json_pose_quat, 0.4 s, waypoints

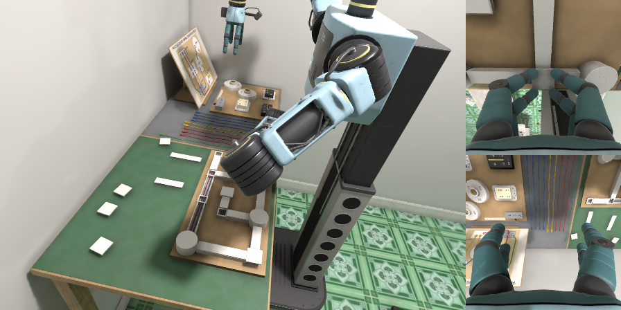R 390 -265 361, 0 0 -100, 0 100 0, 112, tips 19 -66 131, 19 66 131, -19 66 131, -19 -66 131. L 194 92 53, 0 0 -100, -2 -100 0, 17, tips 19 18 130, 19 -15 130, -19 -16 130, -19 17 130. Base. Camera 261 776 658, 6 -79 -62, -98 -15 10
{"right": {"position": [0.390, -0.265, 0.361], "rotation": [0.001, 0.000, -1.000, -0.001], "gripper": 0.112, "thumb": [0.019, -0.066, 0.131], "index": [0.019, 0.066, 0.131], "middle": [-0.019, 0.066, 0.131], "ring": [-0.019, -0.066, 0.131]}, "left": {"position": [0.194, 0.092, 0.053], "rotation": [0.001, -1.000, 0.008, 0.001], "gripper": 0.017, "thumb": [0.019, 0.018, 0.130], "index": [0.019, -0.015, 0.130], "middle": [-0.019, -0.016, 0.130], "ring": [-0.019, 0.017, 0.130]}, "base": [0.000, 0.000, 0.000]}

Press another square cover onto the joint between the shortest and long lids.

{"left": {"position": [0.194, 0.092, 0.036], "gripper": 0.023, "thumb": [0.019, 0.020, 0.131], "index": [0.019, -0.019, 0.131], "middle": [-0.019, -0.019, 0.131], "ring": [-0.019, 0.020, 0.131]}}
